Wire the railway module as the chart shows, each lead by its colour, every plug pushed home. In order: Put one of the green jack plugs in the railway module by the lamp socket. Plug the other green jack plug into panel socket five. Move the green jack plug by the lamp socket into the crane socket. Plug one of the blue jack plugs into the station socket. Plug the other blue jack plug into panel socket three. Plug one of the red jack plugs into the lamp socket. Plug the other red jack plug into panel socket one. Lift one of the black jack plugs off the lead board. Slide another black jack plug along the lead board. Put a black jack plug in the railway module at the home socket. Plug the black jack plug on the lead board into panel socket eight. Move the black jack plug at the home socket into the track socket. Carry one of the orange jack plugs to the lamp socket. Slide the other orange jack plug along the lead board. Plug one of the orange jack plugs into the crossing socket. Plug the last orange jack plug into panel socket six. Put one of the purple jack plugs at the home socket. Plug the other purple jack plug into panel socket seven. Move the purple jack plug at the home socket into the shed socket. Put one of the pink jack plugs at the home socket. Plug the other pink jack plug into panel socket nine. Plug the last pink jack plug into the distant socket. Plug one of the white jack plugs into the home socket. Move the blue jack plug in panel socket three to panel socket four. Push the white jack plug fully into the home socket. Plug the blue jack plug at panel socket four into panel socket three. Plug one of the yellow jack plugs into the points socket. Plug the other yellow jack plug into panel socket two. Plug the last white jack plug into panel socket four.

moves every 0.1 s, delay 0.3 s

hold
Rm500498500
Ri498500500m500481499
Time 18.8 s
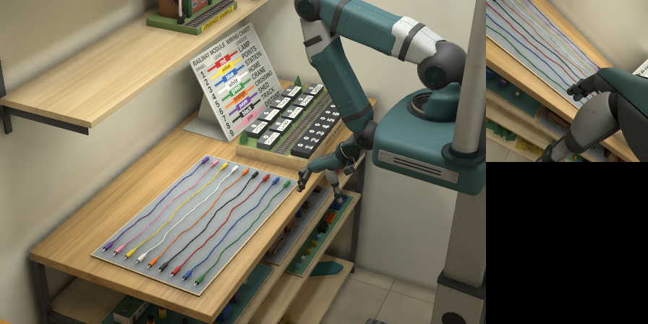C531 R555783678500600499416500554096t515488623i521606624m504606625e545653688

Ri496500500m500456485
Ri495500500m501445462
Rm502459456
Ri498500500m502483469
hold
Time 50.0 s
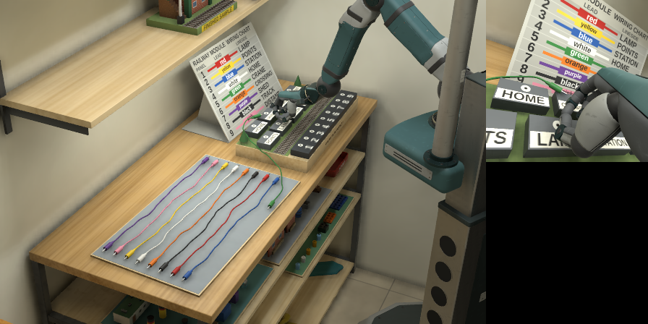C531 R534796809465594502444477580000t518540606i520552608m507543569e599674764

R473490526494498488500m500500502
R469494531493497486500m500500502
R473495528494497487500t500498500
R484496517497498492500
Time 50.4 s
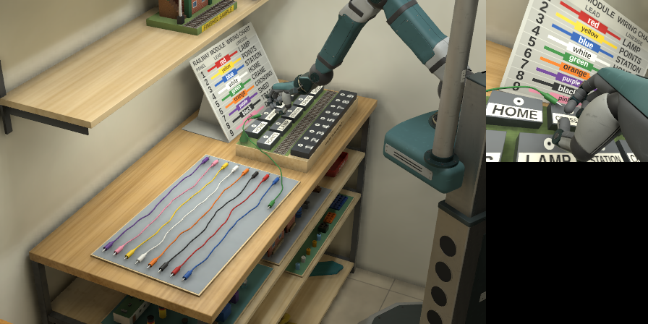C531 R527791815476597496441488580008t518531607i518563608m506543573e600673764

hold
R500499500500500500500
hold
hold
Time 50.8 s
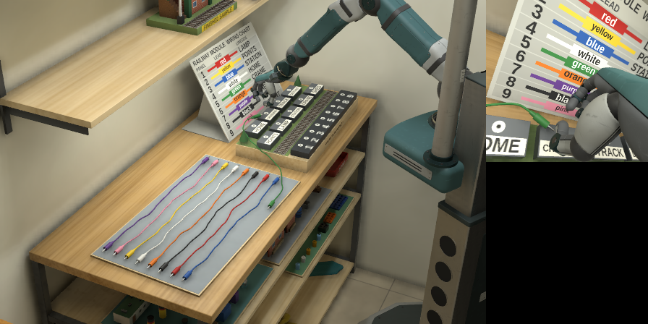C531 R520789823488599490437500578010t518529607i518565608m506543574e597678767

R496508497499502502500
R493516493497505504500
R491520491496505505500
R492519493497505504500
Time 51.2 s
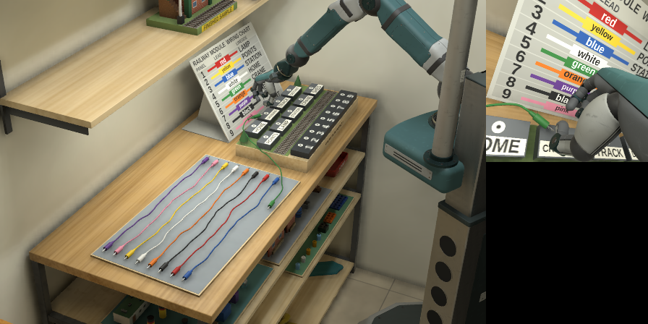C531 R520790822487599489438500579010t518529607i518565608m506543574e597679767

R495517496498503503500
R498514498
R500511499
R500508500
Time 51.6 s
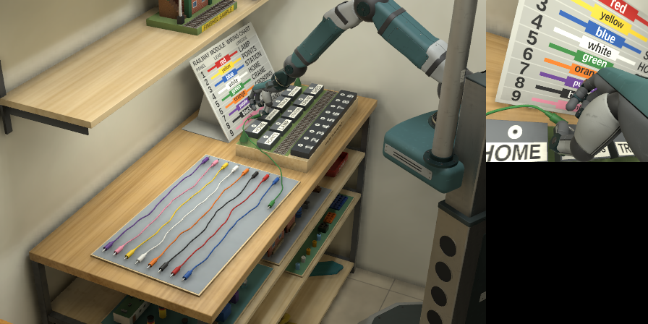C531 R516798819481597486444501583010t518529607i518565608m506543574e594684767

R500505500
hold
hold
hold
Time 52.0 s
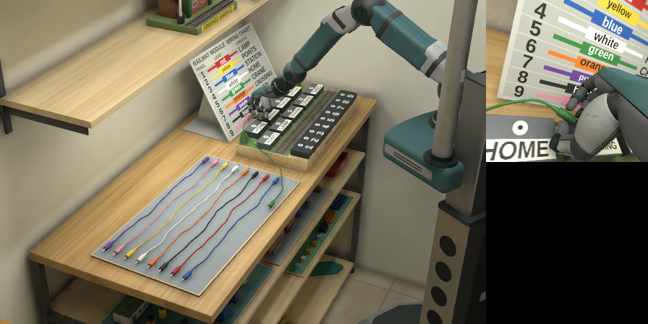C531 R516802819480597486444500583010t518529607i518565608m506543574e592686768

Rt500505500i500495500
hold
Ri501495500
Ri501494500
hold
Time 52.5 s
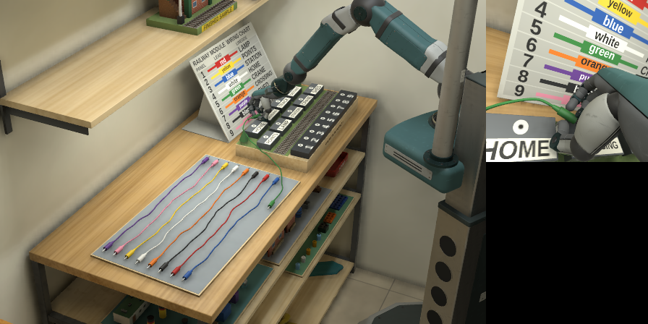C531 R516802819480597486444500583005t518532607i518562608m506543574e592686768

Ri500499499
Rt500500498i500499498m500500499
Rt500502497i500497497m500500497
hold
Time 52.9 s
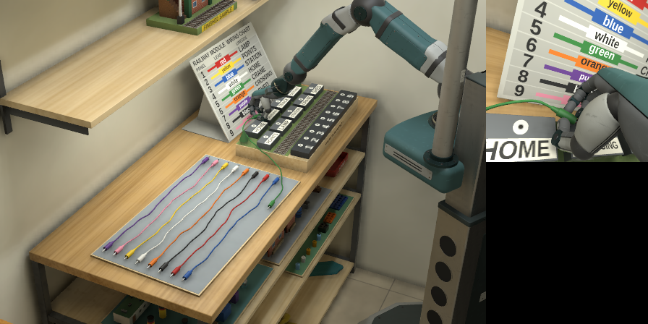C531 R516802819480597486444500583002t518533607i519558609m506543574e592686768

Rt501503499i501496499m500500497
R500498500m500500497
R500495500m500500497
R505494497501499500500t500503499i500496499m500500497
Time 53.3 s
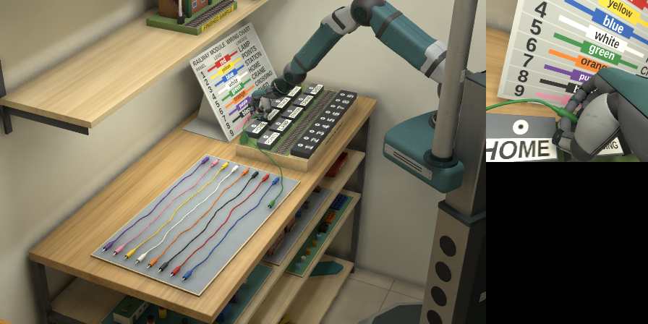C531 R516802819480597486444500583001t518534605i519557607m506543571e592686768

R512495493502497499500t500504499m500500497
R518496489502496497500
R523498486502495496500i501495498m500500497
R525499484503494496500
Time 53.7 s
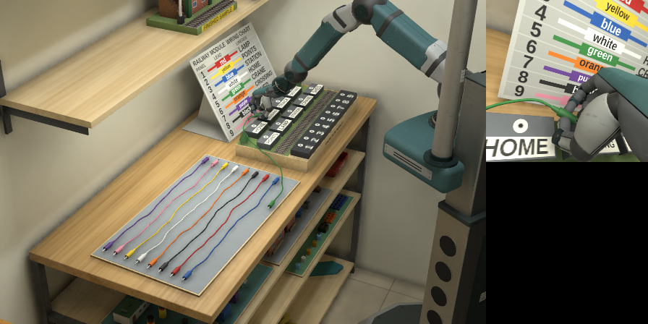C531 R518800818481597487442499582001t518534606i518557608m506543567e594683767

R525500484503494496500
R525500484503494496500t500504498m500501498
R525501484503494496500
R520503487502495496500
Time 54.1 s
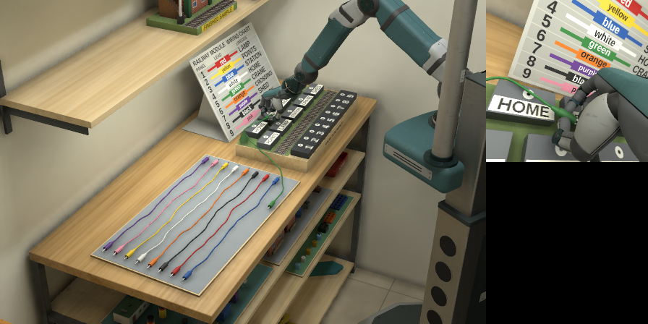C531 R528799812487599490436499577001t518534606i519556608m506543564e597677765

R511506493
R503506498500499499500
R500504500
hold
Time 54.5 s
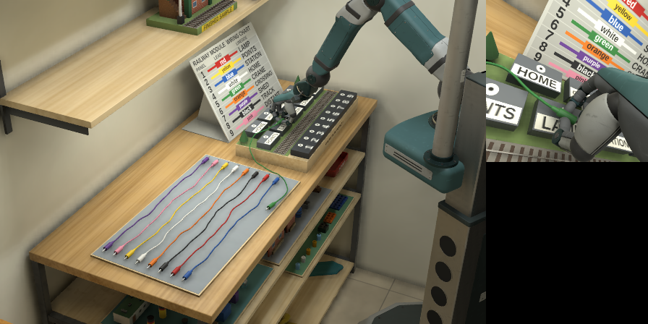C531 R537801807492599493431500572001t518534606i519556608m506544563e599674764

hold
hold
hold
hold
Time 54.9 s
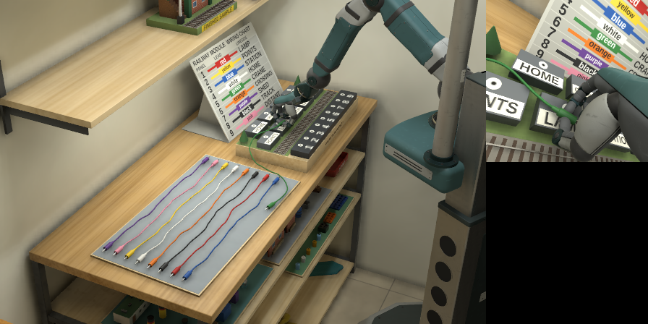C531 R537801807493599493431500572001t518534606i519556608m506544563e599674764

hold
R500501500501498499500t500502499i500496498
R499501500506489495500i500497498m500500501
R499501500512479491500m500500502
R499502500515474489500t500501500i500498499m500500503
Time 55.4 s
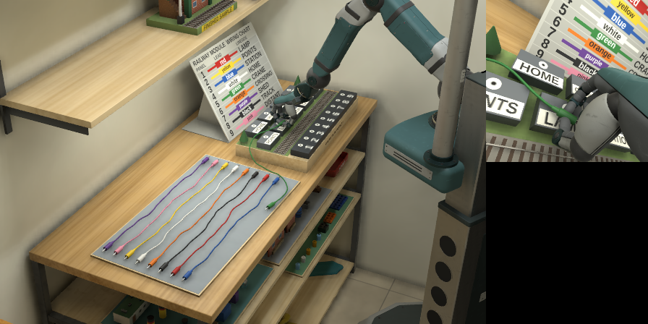C531 R537801807493599493431500572001t518534606i519556608m506544563e599674764

R499502499517473490500m500500503
R499502499518474491500m500500503
R500503499519474492500t500501500m500500503
R500503499521475494500
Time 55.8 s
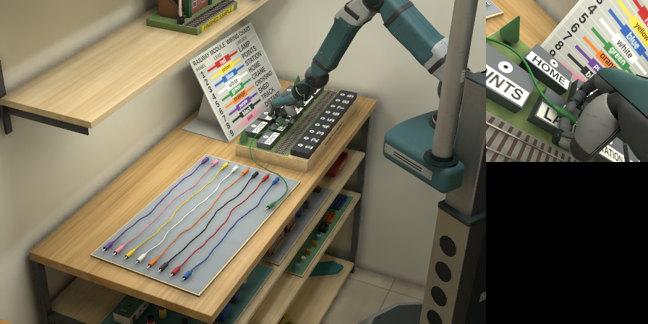C531 R537801807505599513411499545002t518534606i519557607m506544566e598674763

R500503499523476495500m500500502
R501503499524477497500
R501504499526479499500
R501504499527481501500
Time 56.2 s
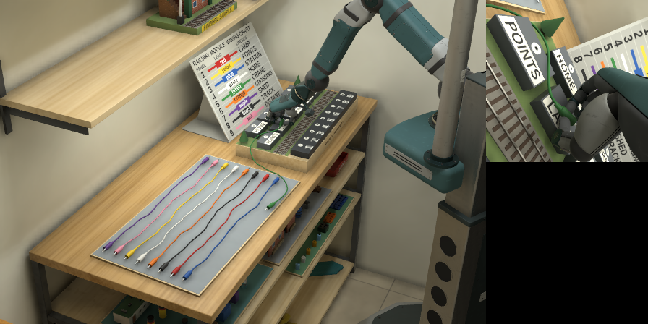C531 R536801808505592539401499515002t518534606i519557607m506544568e597674762

R501504499527484503500
R501504500525488504500
R501504500521491504500
R501503500513495502500
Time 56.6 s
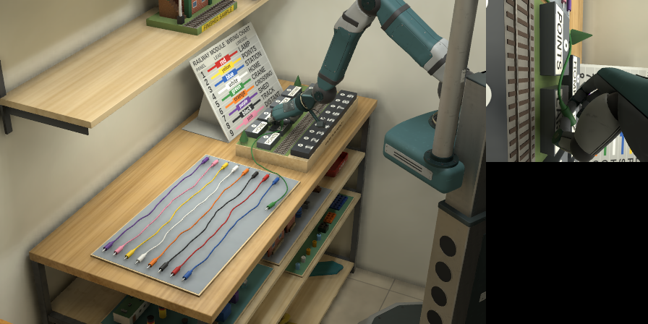C531 R536800809490571569401499486001t518534606i519557607m506544569e594678762

hold
Rm500500501
hold
hold
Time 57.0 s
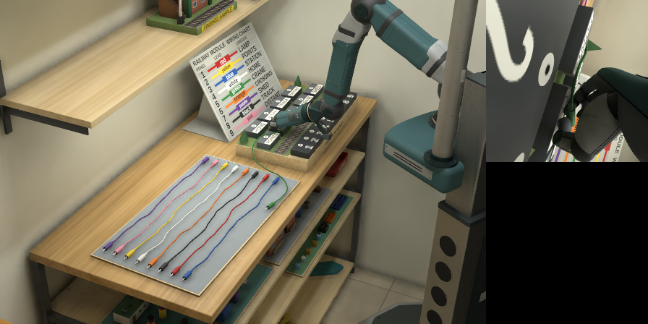C531 R535799809479552583403500475001t517534606i519556607m506544569e591683763

hold
R500495501t501501499
R500487501t501504498i501495498m500500499
R500481501495503503500t500505497i501494497m500500497
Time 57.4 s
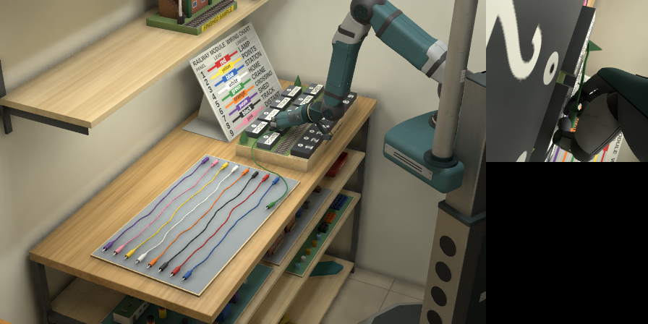C531 R535799809479552583403500475000t517535606i519556607m506544570e591683763

R502482501489507506500t500502499i501497499
R503486503483510509500t500501500m500500497
R503490504480513510500t500501500i500499500m500500497
R503493504478514511500t500502500i500498500
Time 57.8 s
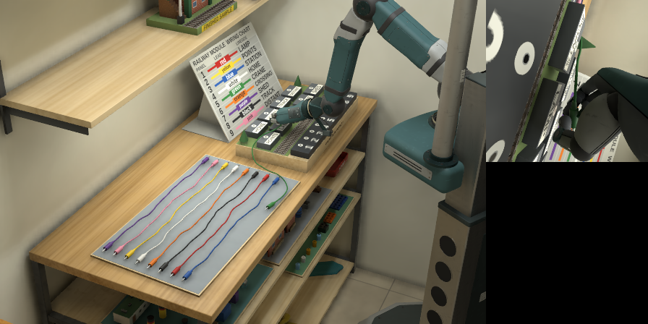C531 R536794809480557580402494480000t518538604i519552606m506544567e594677761

R504495503478515512500t500501500i500499500m500501498
R504496503478515512500t500501500i500499500m500501500
R504497503478516512500t500502500
R504497503479516512500i500498500m500500501
